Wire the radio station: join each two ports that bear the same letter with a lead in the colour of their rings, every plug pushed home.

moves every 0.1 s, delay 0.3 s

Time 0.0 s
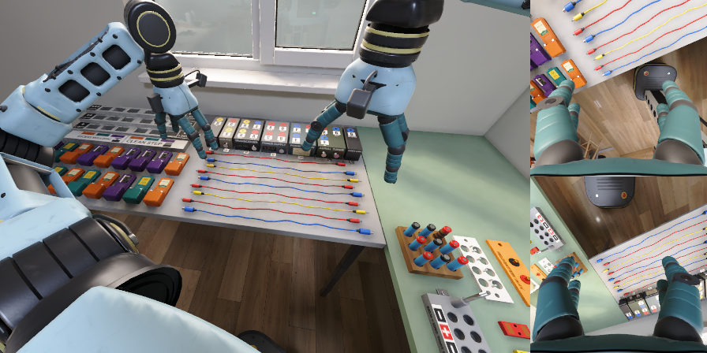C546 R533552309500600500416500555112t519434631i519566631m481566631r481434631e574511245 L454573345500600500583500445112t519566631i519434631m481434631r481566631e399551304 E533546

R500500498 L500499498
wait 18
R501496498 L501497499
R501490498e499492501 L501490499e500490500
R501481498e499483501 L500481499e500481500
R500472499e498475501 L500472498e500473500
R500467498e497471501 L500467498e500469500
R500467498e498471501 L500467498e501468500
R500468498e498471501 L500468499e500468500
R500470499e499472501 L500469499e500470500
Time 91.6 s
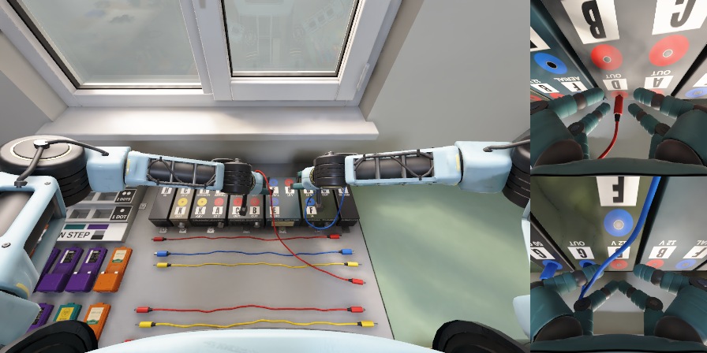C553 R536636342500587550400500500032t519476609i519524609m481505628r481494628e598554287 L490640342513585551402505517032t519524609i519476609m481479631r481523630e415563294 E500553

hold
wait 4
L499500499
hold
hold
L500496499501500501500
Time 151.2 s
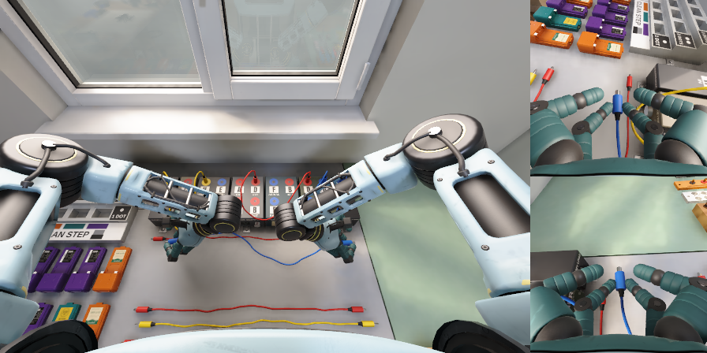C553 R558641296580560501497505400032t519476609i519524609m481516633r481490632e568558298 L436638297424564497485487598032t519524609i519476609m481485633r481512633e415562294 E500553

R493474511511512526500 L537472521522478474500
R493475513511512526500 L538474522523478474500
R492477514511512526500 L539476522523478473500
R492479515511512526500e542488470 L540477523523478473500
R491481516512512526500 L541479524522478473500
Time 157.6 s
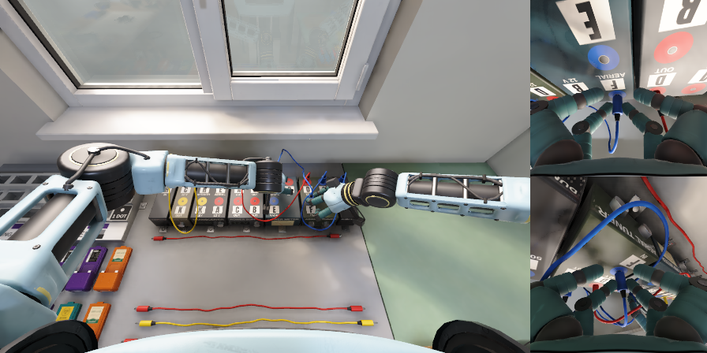C553 R539639325460585533426492433032t519476609i519524609m481518633r481491631e616555269 L505639343508585551401499517032t519524609i519476609m481485633r481512633e430569298 E500553

hold
hold
hold
hold
Lm500498500r500506500
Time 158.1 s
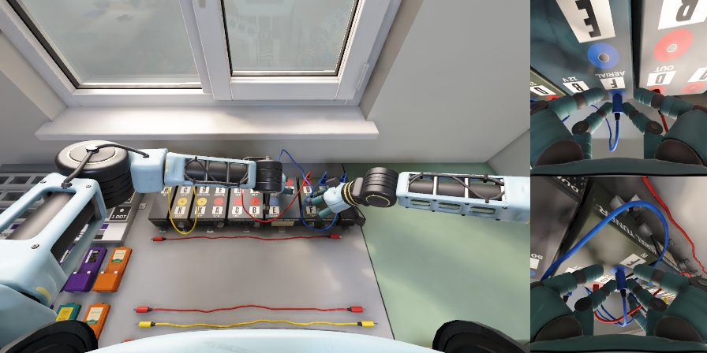C553 R539639325460586533426491433032t519476609i519524609m481518634r481491631e616555268 L505639342508586551401499517032t519524609i519476609m481485633r481512633e430568297 E500553

Lm500497500r500510500
Lm500496500r500513500
Lm500496500r500508500
Lm500499499r500500499
Lr500496499
hold
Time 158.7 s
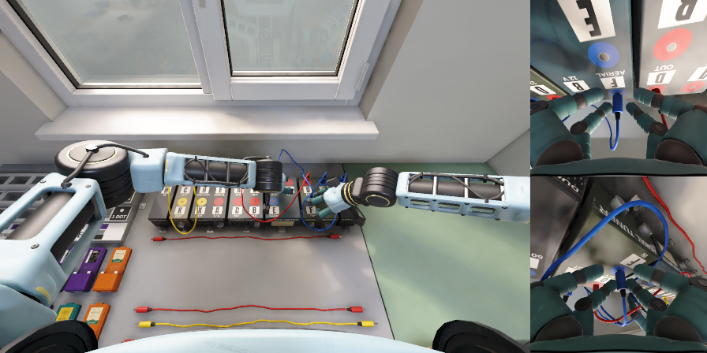C553 R539639325460586533426492433032t519476609i519524609m481518634r481491631e616555268 L505638342508586551401499517032t519524609i519476609m481482633r481521633e429568297 E500553

Lm500501499r500497499
hold
Lm500500499
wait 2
Rm500503500r500486500
Rm500504500r500489498
Rm500505500
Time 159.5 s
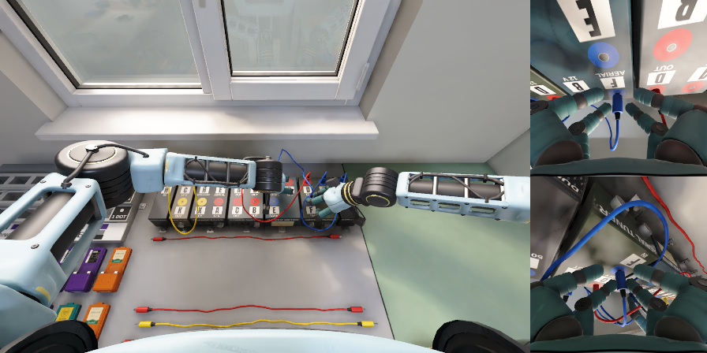C553 R539639325460586533426492433032t519476609i519524609m481518634r481491631e616555268 L505638342508586551401499517032t519524609i519476609m481482631r481518631e429568297 E500553

Rr500490499
Rm500501499r500496501
Rm500499498r500498501
Rr500501501
hold
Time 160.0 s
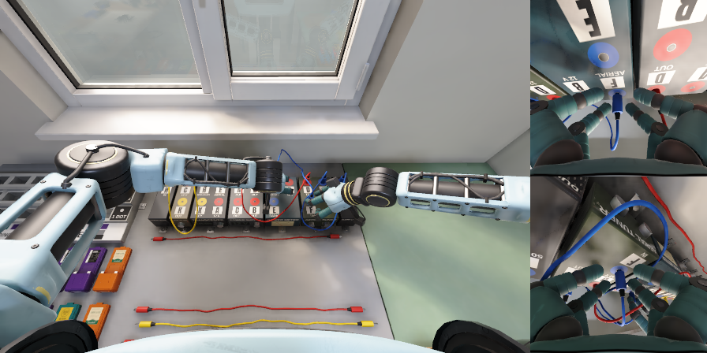C553 R539639325460586533426492433032t519476609i519524609m481522634r481479630e616555268 L505638342508586551401499517032t519524609i519476609m481482631r481518631e430568297 E500553

Rm500500499
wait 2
R498497498502500498500 L499497500500500499500
R497494498504500496500 L499494500501500498500
R497491497506500494500 L500492500
R497490498506500493500 L500492500502500497500
R497492498505500495500 L500493500
R498495499503500497500
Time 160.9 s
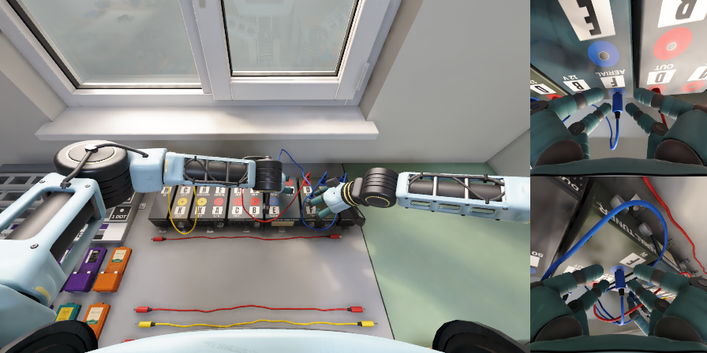C553 R539638325462586534426494433032t519476609i519524609m481521631r481479631e616555268 L505638342508586551401500517032t519524609i519476609m481482631r481518631e429568297 E500553

hold
hold
R499499499
hold
hold
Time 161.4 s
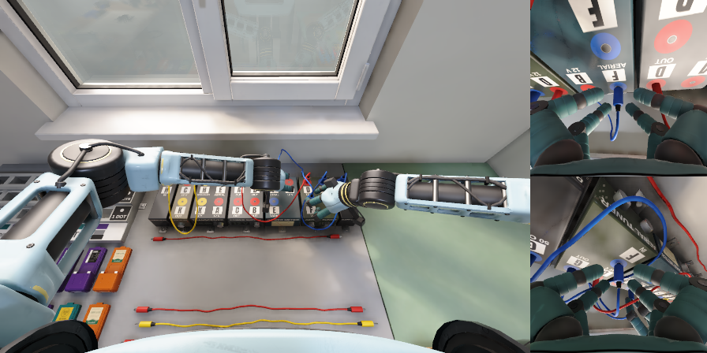C553 R539636324467586539426502433032t519476609i519524609m481521631r481479631e616555268 L505636342511585552401502517032t519524609i519476609m481482631r481518631e428567297 E500553

Lm500515497r500485497
hold
Lr500487497
Lm500511496r500490496
Lm500516494r500486494
hold
Lm500515494
hold
